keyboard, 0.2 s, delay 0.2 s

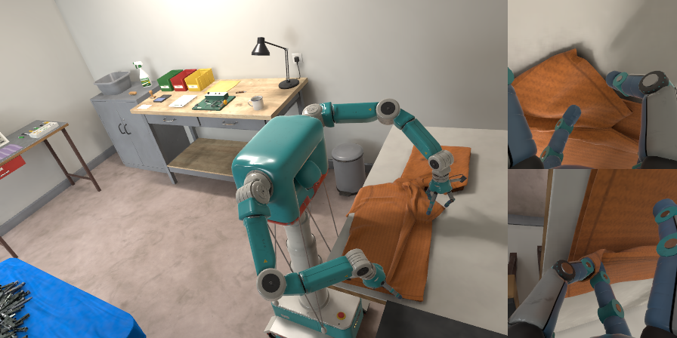R 198 1155 870, 40 89 24, 75 -47 46, 0, tips 0 -2 123, 75 0 122, 0 4 127, -75 0 122. L 535 1133 1208, 0 100 -2, 67 -2 -75, 40, tips 0 27 122, 96 0 108, 0 -27 122, -94 0 110. Base. Camera 2000, -13 54 83, 97 23 0

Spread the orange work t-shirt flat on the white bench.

L> d3 f13 w2 e2 z5
